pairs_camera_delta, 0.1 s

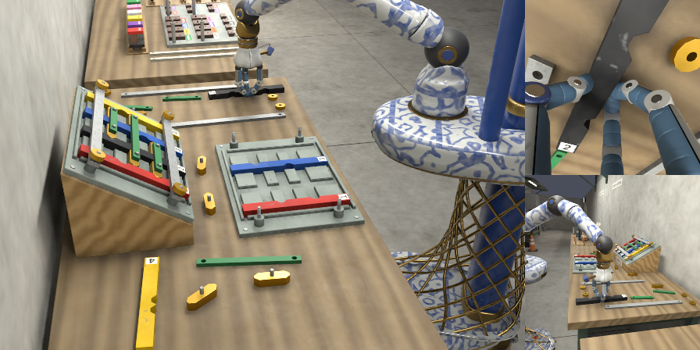R -45 -257 1961, -1 87 49, 19 48 -86, 9, tips 0 -28 145, 5 2 145, -5 2 146. Base. Camera 784, 0 -86 -51

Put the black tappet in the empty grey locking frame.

position x=+0 y=-2 z=-1 rotation rx=+0.1 ry=-0.1 rz=+0.0 grip=+17 thumb thumb_x=+0 thumb_y=+23 thumb_z=-11 index index_x=-29 index_y=-16 index_z=-26 middle middle_x=+32 middle_y=-17 middle_z=-29 | base forward=+0 left=+0 turn_left=+0.0
